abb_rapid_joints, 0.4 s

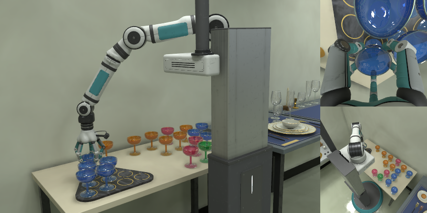R joints -52 88 59 0 33 -25, 439 480 847, 0 0 -100, 24 97 0, 79, tips 0 -48 146, 44 -15 146, 28 39 146, -28 38 146, -46 -15 146. Torso joints 980. Base. Camera -978 1059 1398, 80 -57 -20, -59 -81 -3
MoveAbsJ [-51.7,88.4,58.5,-0.1,32.9,-24.6], vmax, fine, tool0;
g_MoveTo 79.3;
Set_thumb [0.0,-48.1,146.2];
Set_index [44.4,-15.0,146.3];
Set_middle [28.3,38.6,146.0];
Set_ring [-27.6,38.0,146.0];
Set_little [-45.9,-14.9,146.0];
Set_torso [979.6];
Set_base [0.0,0.0,0.0];

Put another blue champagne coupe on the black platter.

MoveAbsJ [-51.7,89.1,57.8,-0.1,32.7,-24.6], vmax, fine, tool0;
g_MoveTo 81.4;
Set_thumb [0.0,-49.7,146.2];
Set_index [45.5,-15.0,146.3];
Set_middle [29.1,39.6,146.1];
Set_ring [-28.0,39.5,146.1];
Set_little [-46.9,-14.9,146.1];
Set_base [-0.1,-0.1,0.0];
